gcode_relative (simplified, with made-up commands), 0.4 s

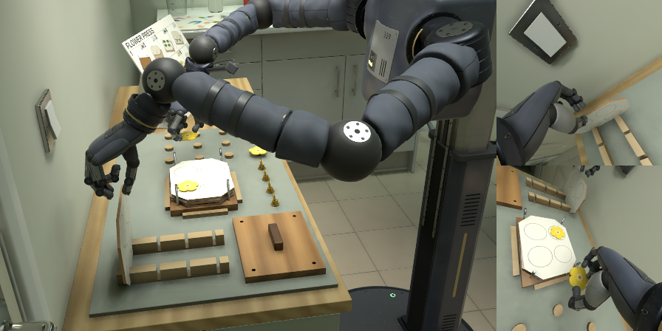R 560 -126 100, -1 0 -100, 70 72 0, 26, tips 16 19 107, 16 76 108, 6 43 69, -10 41 61, -21 40 55. L 702 251 181, 0 0 -100, -100 2 0, 14, tips 15 -33 124, 24 -62 125, 6 -61 125, -10 -40 66, -21 -39 60. Base. Camera 594 1087 635, -13 -88 -46, -99 17 -3

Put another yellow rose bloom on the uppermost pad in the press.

T1 G91 G1 X11.4 Y70.7 Z-30.2 A0.0 B-0.3 C6.0 S11.3
T2 G91 G1 X0.0 Y0.0 Z0.0 A0.0 B0.0 C0.0 S14.3
